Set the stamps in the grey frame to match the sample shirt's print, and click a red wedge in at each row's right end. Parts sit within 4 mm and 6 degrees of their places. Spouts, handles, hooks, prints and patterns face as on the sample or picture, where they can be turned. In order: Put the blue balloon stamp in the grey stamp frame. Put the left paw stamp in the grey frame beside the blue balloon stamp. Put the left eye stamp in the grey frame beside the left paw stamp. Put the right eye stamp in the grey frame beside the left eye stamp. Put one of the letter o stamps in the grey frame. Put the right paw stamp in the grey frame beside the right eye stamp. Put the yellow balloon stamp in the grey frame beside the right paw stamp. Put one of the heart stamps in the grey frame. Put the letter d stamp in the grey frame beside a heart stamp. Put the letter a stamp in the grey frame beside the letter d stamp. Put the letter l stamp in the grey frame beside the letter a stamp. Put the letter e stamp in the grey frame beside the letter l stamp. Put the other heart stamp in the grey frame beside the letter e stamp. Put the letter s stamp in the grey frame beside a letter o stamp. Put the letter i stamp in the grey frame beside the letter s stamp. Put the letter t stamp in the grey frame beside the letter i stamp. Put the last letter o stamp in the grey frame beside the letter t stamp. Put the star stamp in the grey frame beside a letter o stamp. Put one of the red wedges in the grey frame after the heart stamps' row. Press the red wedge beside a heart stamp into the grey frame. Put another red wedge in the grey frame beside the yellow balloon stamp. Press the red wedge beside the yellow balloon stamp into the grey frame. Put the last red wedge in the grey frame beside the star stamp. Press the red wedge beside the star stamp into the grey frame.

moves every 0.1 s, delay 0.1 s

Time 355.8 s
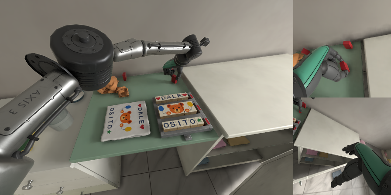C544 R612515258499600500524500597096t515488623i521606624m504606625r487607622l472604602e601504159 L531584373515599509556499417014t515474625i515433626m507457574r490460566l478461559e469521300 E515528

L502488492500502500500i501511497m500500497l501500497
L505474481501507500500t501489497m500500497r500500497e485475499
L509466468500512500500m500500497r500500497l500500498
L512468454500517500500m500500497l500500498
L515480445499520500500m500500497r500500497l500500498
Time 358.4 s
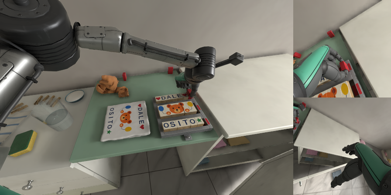C544 R612515258499600500524500597096t515488623i521606624m504606625r487607622l472604602e601504159 L541582338517599501513499401013t515473624i515434625m507455563r490458556l478459551e455508300 E515528

Lt500492498i501508498r500499500
L499499500t500497500i500503500
Lt500501500i500499500r500501500
Lt500501500i500499500r500501500
L500499499t500502500i500498500
L500498499t500502500i500498500
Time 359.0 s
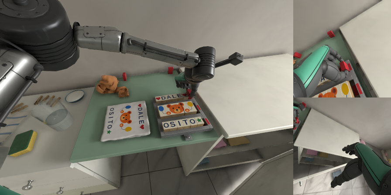C544 R612515258499600500524500597096t515488623i521606624m504606625r487607622l472604602e601504159 L541582338517599501513499401016t515475624i515432625m507455563r490458556l478459551e454508300 E515528

L500492500t500503500i500498500e501494498
L500486499500500501500t500502500i500498500m500501503r500501502l500501501
L501479496500500503500i500498500m500500506r500502503l501503503
L502478492499500506500t500501500m500502507r500501506l501502505
L504486486499500511500i500499500m499500506
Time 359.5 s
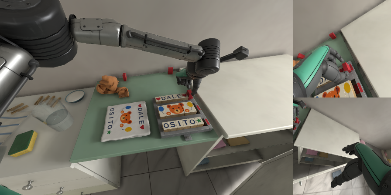C544 R612516258499600500524500597096t515488623i521606624m504606625r487607622l472604602e601504159 L541575337513599501513499401020t515477624i515429625m507456568r490460559l479461554e455505299 E515528

L505497482498500514500m499500505r500500503
L504504486499500511500m500500502r500500502l500499503
L502507494m500500502r500500502
L500509499m500500502r500500502l500500502
L499509500r500500502l500500501e501501500
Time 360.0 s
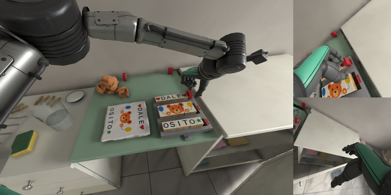C544 R612516258499600500524500597096t515488623i521606624m504606625r487607622l472604602e601504159 L542576332499600499513499401020t515478624i515428625m506457573r490460564l478460558e462504297 E515528

L500510500r500500502l500500501e503502500
L500511500l501500501e503502500
L500514499e502506502
L500518499
L500518499i500498501
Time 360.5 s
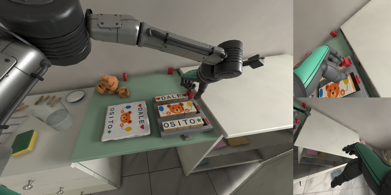C544 R613516258499600500524500597096t515488623i521606624m504606625r487607622l472604602e601504160 L542579333500600502514502401020t515478624i515430624m506457574r490460566l479461559e464505298 E515528

hold
Li501497502
hold
Li501496502
L500514498t500501500i501495502
L500509498
L500503499i501495502
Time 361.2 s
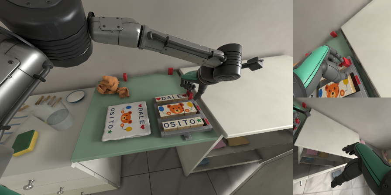C544 R613516258499600500524500597096t515488623i521606624m504606625r487607622l472604602e601504160 L542578333500600503514503401020t515478624i515429625m506457574r490460566l479461559e464505298 E515528

L500497500
L498492502497501501500
L495489504498503501500
L486491509499508501500i499502499
L474496517500516503500i499503499e467495505
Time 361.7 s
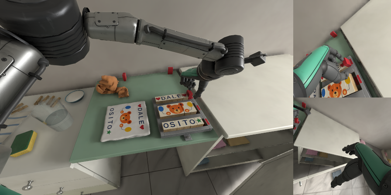C544 R612516258499600500524500597096t515488623i521606624m504606625r487607622l472604602e601504159 L541576332499600500512500401023t515479624i516425627m506457574r490460566l479461559e462504297 E515528

L460499527500524505500e452495505
L450500534500530506500e439500504
L444501537501533506500e434505501
L442499539502534507500
L442499538503534507500
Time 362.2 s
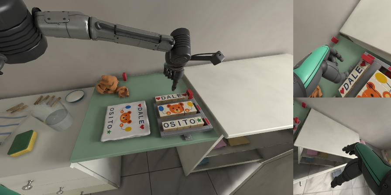C544 R612515258499600500524500597096t515488623i521606624m504606625r487607622l472604602e601504159 L518574347491600502465499406022t515479624i515427626m506457574r490460566l479461559e432504298 E515528

L442500537504534506500
L443501537505534505500e452519489
L444500537505534505500e460520489
L444500536506533505500e469522491
L446500535506533504500e475531494
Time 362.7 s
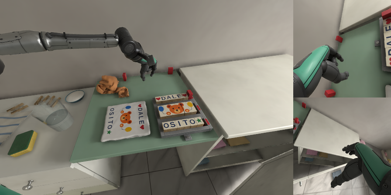C544 R612516258499600500524500597096t515488623i521606624m504606625r487607622l472604602e601504159 L493574365487598515423499436022t515479624i515427626m506457574r490460566l479461559e412512294 E515528

L446500534506532503500e483538498
L446502534506532503500e493535501
L449501532506530502500
L461500525505524501500
L475500516504516500500
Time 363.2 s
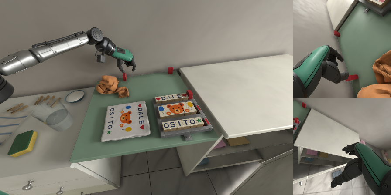C544 R612516258499600500524500597096t515488623i521606624m504606625r487607622l472604602e601504159 L467574382495595530401500485022t515479624i515427626m506457574r490460566l479461559e406527294 E515528

L488500508502508501500
L496500503501503501500
L500500500
hold
hold
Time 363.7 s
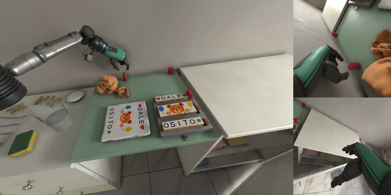C544 R612516258499600500524500597096t515488623i521606624m504606625r487607622l472604602e601504159 L460574387500594533400500500022t515479624i515427626m506457574r490460566l479461559e409529296 E515528

L500503500t500497500i500505499
L500507500t500496500i500506499
L500510500i500505500
L500510500t500496500i500504500
L500511500t500496500i500503500
L500513500500499499500i500505500
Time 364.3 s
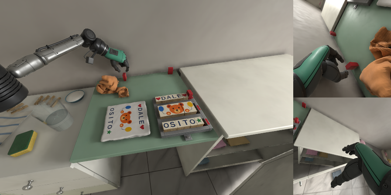C544 R612516258499600500524500597096t515488623i521606624m504606625r487607622l472604602e601504159 L460578387500594533400500500014t515474624i515433625m506457574r490460566l479461559e409531296 E515528

L500513500t500496500
L500510500t500496500i500504500
L500505500t500496500i500505500
Lt500496500i500505500
L500500500t500496500i500505500
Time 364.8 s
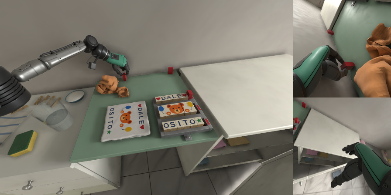C544 R612516258499600500524500597096t515488623i521606624m504606625r487607622l472604602e601504159 L460583387500594533400501499006t515469624i515439626m506457574r490460566l479461559e408533296 E515528

L501499499t500499499i500502499
L504493497t501494498i501506498m500500499r500500499l500500499
L509483493t501490497i502510496m500500497r500500497l500500497
L522470483t501489497e491484494
L535463472500499500500t501489497i502510497m500500497r500500497e489479492
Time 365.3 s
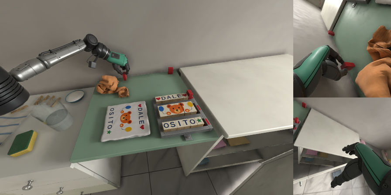C544 R612516258499600500524500597096t515488623i521606624m504606625r487607622l472604602e601504159 L462580386500594533400501499004t515468624i516441625m506457573r490460565l479460558e408532295 E515528

L547470462500498500500m500500497r500500497l501499498e490482493
L554484457500497500500i501510497m500500497l501499498e493487494
L557497454m500500497r500500497l501499498e499489498
L558499455500498500500m500500497r500500497l500500498
L558499454500498500500
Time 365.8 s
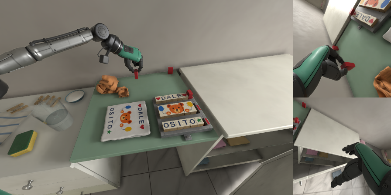C544 R612516258499600500524500597096t515488623i521606624m504606625r487607622l472604602e601504159 L484569368498594534400500495004t515468624i516442625m506456569r490460561l479459555e404524292 E515528

L558499454500497500500m500500497r500499497l500500498
L558499454499497499500e523485510
L558500454m500500497l500499498e528484511
L557500454499498499500e532484511
L557499454500498500500m500499498r500499499e538484511
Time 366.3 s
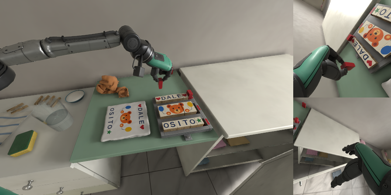C544 R612516258499600500524500597096t515488623i521606624m504606625r487607622l472604602e601504159 L513569345497594533400499491004t515468624i516442625m506456565r490459557l479459552e413517296 E515528

L556499455500497500500e543485510
L553501457e546487508
L543502466500498499500t502489497r499498499
L530505475
L516508487
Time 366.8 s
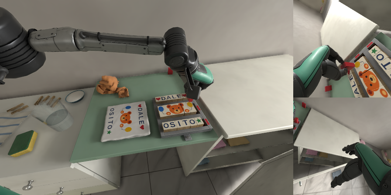C544 R612516258499600500524500597096t515488623i521606624m504606625r487607622l472604602e601504159 L540570323495594533401499487004t515468624i516442625m507455563r490458556l478459551e436511301 E515528

L506509495
hold
hold
hold
L500505500500501499500
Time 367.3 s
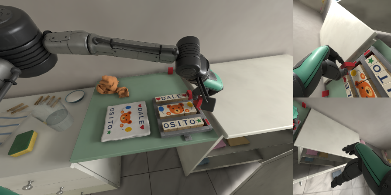C544 R612516258499600500524500597096t515488623i521606624m504606625r487607622l472604602e601504159 L543573321495594533401500487004t515467624i516442625m507455563r490457556l478458551e438512302 E515528

L499510500500503498500
L499513500500503498500
L499511500
L500510499
L500508499
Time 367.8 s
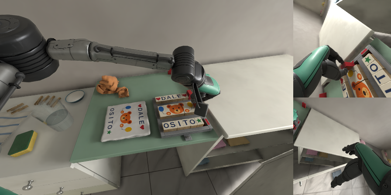C544 R612516258499600500524500597096t515488623i521606624m504606625r487607622l472604602e601504159 L543578321498594533400502490004t515467624i516442625m507455563r490457556l478458551e437515302 E515528

L500507500
L500505500
hold
hold
hold
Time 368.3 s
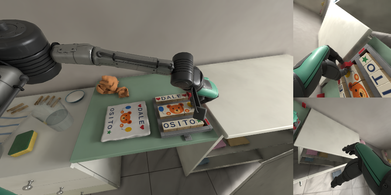C544 R612516258499600500524500597096t515488623i521606624m504606625r487607622l472604602e601504159 L543581321498594533400502490004t515467624i516442625m507455563r490457556l478458551e437516303 E515528

Lt500495498i501505498
L500499500t501500500i500501500
Lt500501500i500499500
Lt500501500i500498500
Lt500502500i500498500
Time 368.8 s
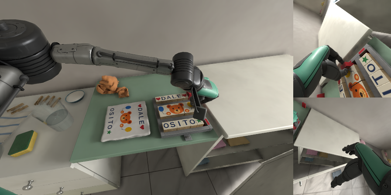C544 R612516258499600500524500597096t515488623i521606624m504606625r487607622l472604602e601504159 L543580321498594533400502490006t516469624i516440626m507455563r490457556l478458551e437516303 E515528

L499498500t500503500i500497500
L498492500497500500500t500508500i499491500m500500503r500502504l500501502e497493498
L496486501494500500500i499490500m500500505r500501504l501502505
L491482502486500500500m500503506r500502507l500501504
L486484502479500500500m500501506r500500504
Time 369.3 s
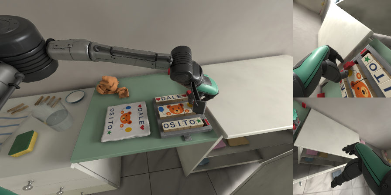C544 R613516258499600500524500597096t515488623i521606624m504606625r487607622l472604602e601504159 L542577321498596528400501490018t516476624i515431626m507456567r490458559l478460554e436515302 E515528

L485491503478500499500m500499504r500500503l500500502
L488499502482500499500m500499504r500500502
L493505501488500500500r500500502
L498507500r500500502l501500502
L500508500m500500502r500500502
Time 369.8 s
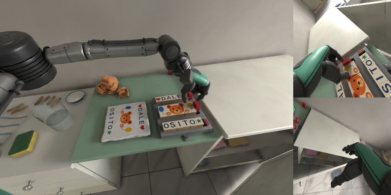C544 R613516258499600500524500597096t515488623i521606624m504606625r487607622l472604602e601504159 L537575321499600499400499490020t515478624i515428626m507456573r490459564l478460557e431520303 E515528

L500509499
L500510500r500501501l500500501
L500511500
L499515500l500501501
L499519501
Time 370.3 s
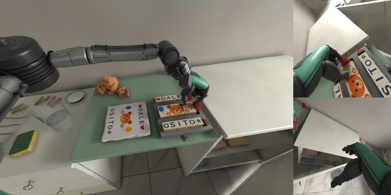C544 R613516258499600500524500597096t515488623i521606624m504606625r487607622l472604602e601504159 L538578321501600500400501490019t515478624i515430625m507457574r490460566l478460559e431523304 E515528

L498519501
hold
Li500496501
Li500496502
Li500495502
L497514500t500502500i500492502
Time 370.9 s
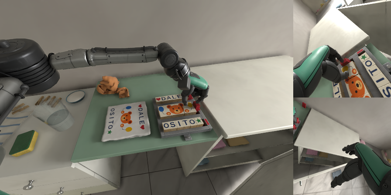C544 R613516258499600500524500597096t515488623i521606624m504606625r487607622l472604602e601504160 L538579321503600500401503490019t515478624i515432624m507456574r490460566l478461560e431524304 E515528

L497510500i500491502e504497501
L497504500i500490502e503494500
L498497500i500491502
L499492502i500491502
L500488505501500501500
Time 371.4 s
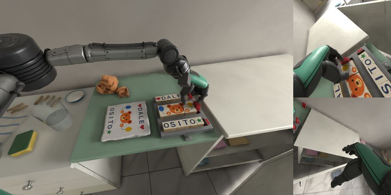C544 R612516258499600500524500597096t515488623i521606624m504606625r487607622l472604602e601504159 L537577320500600499400500490026t515480624i515422626m507456575r490460566l478461560e431521303 E515528

L498488517505501501500i500503499
L496493534509502501500i500506499
L494498550512503501500e506500501
L493501562515503501500
L493500568517503501500
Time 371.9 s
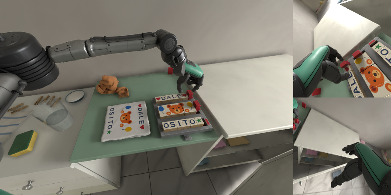C544 R612516258499600500524500597096t515488623i521606624m504606625r487607622l472604602e601504159 L535574336499599511400500493024t515480624i515426626m507456575r490460566l478461560e432521303 E515528

L493500569518503501500
L493500569518504501500e517510503
L492501570518504500500e521511503
L493501570518504500500e525514502
L493501568518504499500e531516502
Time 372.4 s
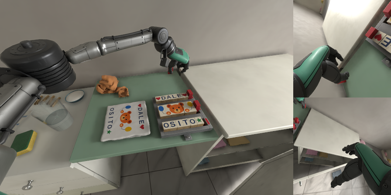C544 R612515258499600500524500597096t515488623i521606624m504606625r487607622l472604602e601504159 L532574372499592540400500500024t515480624i515426626m507456575r490460566l478461560e440525304 E515528

L494506558515503500500
L496511546512502499500
L498515528508501499500
L499514514505501500500
L500508505
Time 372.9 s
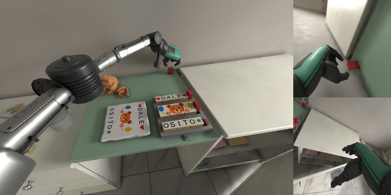C544 R612516258499600500524500597096t515488623i521606624m504606625r487607622l472604602e601504159 L530578396503582557400500504024t515480624i515426626m507456575r490460566l478461560e456534304 E515528

L500504501501500500500
hold
L500500499
hold
hold
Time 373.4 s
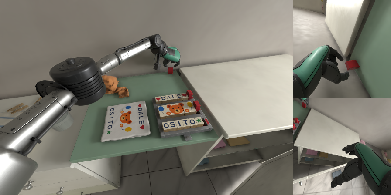C544 R612516258499600500524500597096t515488623i521606624m504606625r487607622l472604602e601504159 L530579396503581558400500504024t515480624i515426626m507456575r490460566l478461560e457535304 E515528

L500507501500501500500t500498500i500504499
L499513501500502500500t500496500i500506499
L500515500i500506500
L500511500t500496500
Lt500497500i500504500
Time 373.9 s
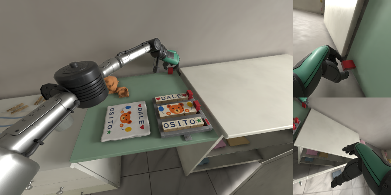C544 R612516258499600500524500597096t515488623i521606624m504606625r487607622l472604602e601504159 L530584396504581558400500506017t516476624i515432626m507456575r490460566l478461560e458538303 E515528

Lt500497500i500505500
Lt500496500i500505500
L500499499t500498499i500502499
L500492496500502500500t500494499i501506498m500500498r500500499l501500499
L501483489500505500500t500490498i501510497m500500497r500500497l501500497
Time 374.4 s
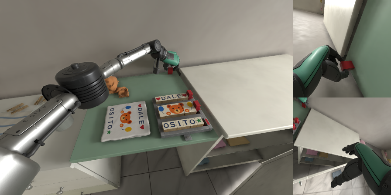C544 R612516258499600500524500597096t515488623i521606624m504606625r487607622l472604602e601504159 L530585396504581558400500506015t516475624i515434626m507456575r490460566l478461560e458538303 E515528

L504468473500512500500t500489497
L506459455500519500500t500488497i501511497m500500497r500500497e458482504
L508464439500526499500t501488497m500500497r500500497l501499497e456487502
L508478431499530500500m500500497e462496499
L509492428499532500500m500500497r500500497e471505498
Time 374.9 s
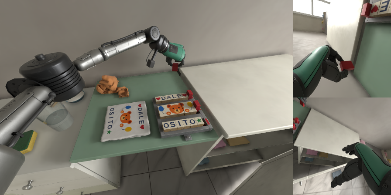C544 R612516258499600500524500597096t515488623i521606624m504606625r487607622l472604602e601504159 L533570376521581555406500535013t515474624i515435625m507456570r490460562l479461555e442532305 E515528

L510498427499532500500m500500497r500499497l500500498e480509498
L511500427499532500500e487509498
L511499427499532500500m500500497r500499497l500500498e494509499
L511500428499533500500e500508500
L512500428499533501500m500500497r500499498l500499499e505508500
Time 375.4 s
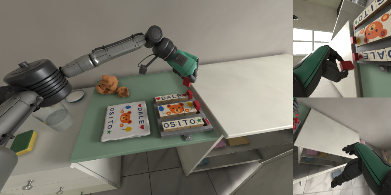C544 R612516258499600500524500597096t515488623i521606624m504606625r487607622l472604602e601504159 L539568340546581537437500578013t515474624i515435625m507456566r490459558l479460552e432535304 E515528

L512500429499532501500e511507501
L512501433499530500500e515507501
L509508445499525500500m500499499r499499499l500499499e514508501
L507514460499518500500e512509501
L504516479499510500500
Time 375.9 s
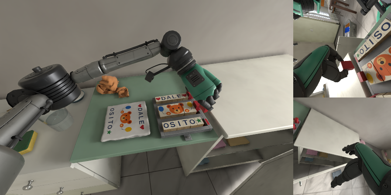C544 R612516258499600500524500597096t515488623i521606624m504606625r487607622l472604602e601504159 L544570308557581511481500598013t515474624i515435625m507456563r490458556l478459551e436539304 E515528

L502511491
L500506498
hold
hold
hold
hold
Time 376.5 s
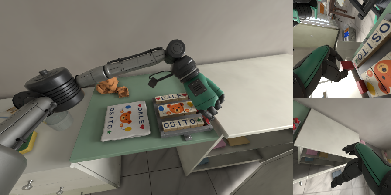C544 R612515258499600500524500597096t515488623i521606624m504606625r487607622l472604602e601504159 L545574304558581507487501599014t515474624i515435625m507455563r490458556l478458551e437541304 E515528

hold
L500505499499501501500
L500510499499501502500
L500513499
L500512500
L500511500
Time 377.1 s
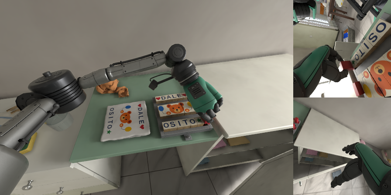C544 R612515258499600500524500597096t515488623i521606624m504606625r487607622l472604602e601504159 L545578303557582506488502599014t515474624i515435625m507455563r490458556l478458551e438543304 E515528

L500509500
L500506500
L500504500
L499502500
hold
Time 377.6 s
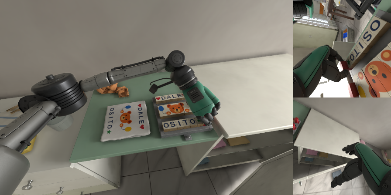C544 R612515258499600500524500597096t515488623i521606624m504606625r487607622l472604602e601504159 L545581304557582506487502599014t515474624i515435625m507455563r490458556l478458551e438545304 E515528

hold
hold
L500499500t500494499i501506499
Lt501500500i500501500
Lt500501500i500499500
L500499500t500502500i500499500
